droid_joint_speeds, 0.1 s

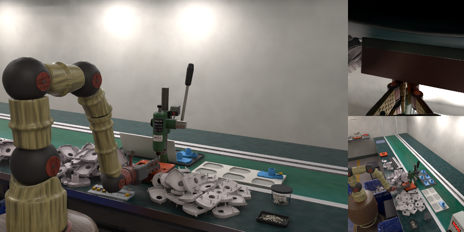R joints -1 -5 89 78 6 -71 169, 683 -16 71, 100 -9 -3, 8 98 -17, 1. Torso joints 73. Base. Camera -725 -763 596, 89 42 -20, 43 -90 3

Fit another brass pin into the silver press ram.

[-0.01, -0.03, -0.01, 0.02, 0.01, 0.02, 0.00, 1.00, 0.000, 0.000, 0.000, 0.00]
